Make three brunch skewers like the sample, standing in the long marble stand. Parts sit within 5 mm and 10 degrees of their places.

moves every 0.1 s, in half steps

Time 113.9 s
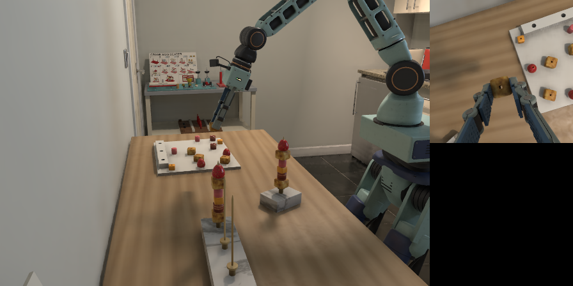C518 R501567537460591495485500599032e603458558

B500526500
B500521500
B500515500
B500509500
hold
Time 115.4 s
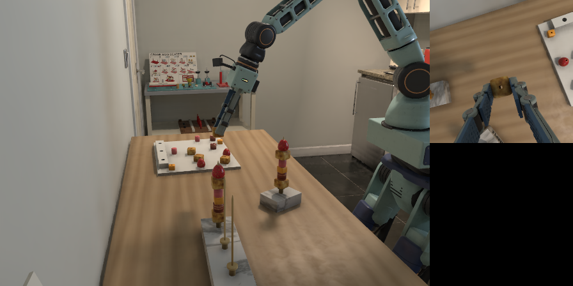C518 R504564509460591494485500599032e605457539

R509474378
R509476374
R509478374
R509478372e483514450
R509482376
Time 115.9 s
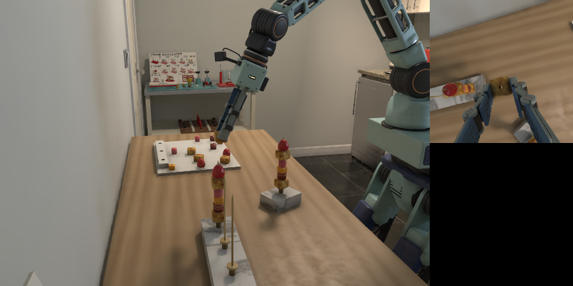C518 R506557474460591495486499599032e602459524

R509486376
R509490372498498502500
R509492372
R509496376
R509498372
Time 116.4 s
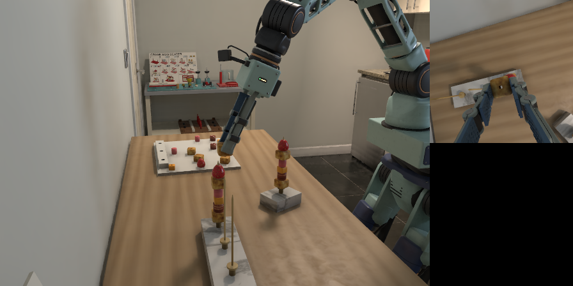C518 R509554440460591494485500599032e596468506

R507500372
R507500376
R509500384
R505500400
R502498430
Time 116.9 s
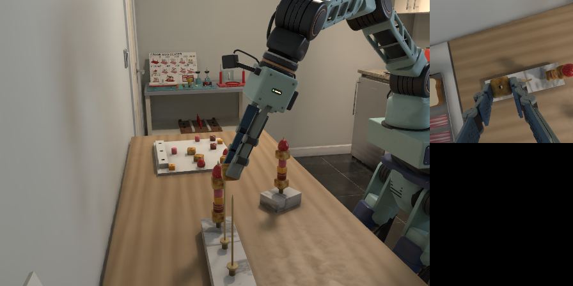C518 R511554408460592494485500599032e592487482

R501498460
R500498482
hold
hold
R500498502
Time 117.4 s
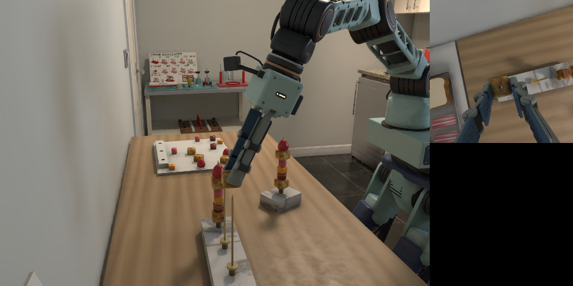C518 R511554403459591494485500599032e593492478

hold
hold
R502510500
R504522502
R502528502
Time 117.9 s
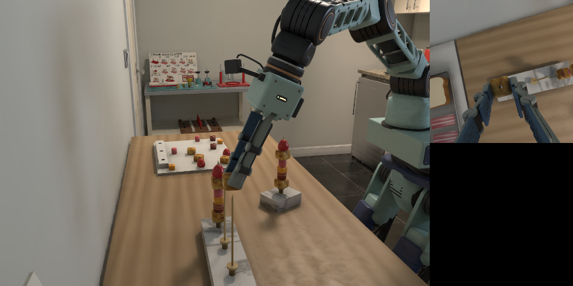C518 R512556403459591494485500599032e593491478

R502530502e488506504
R500538500e490510504
R500550500e492510500
R500568500
R500584500
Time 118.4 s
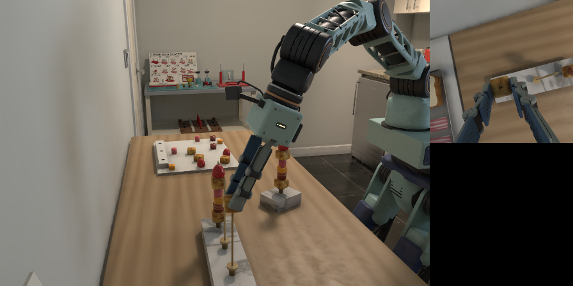C518 R512569403459591494485500599032e591494479

R500596500
R502596500
R502586500
R500574502
R500554500
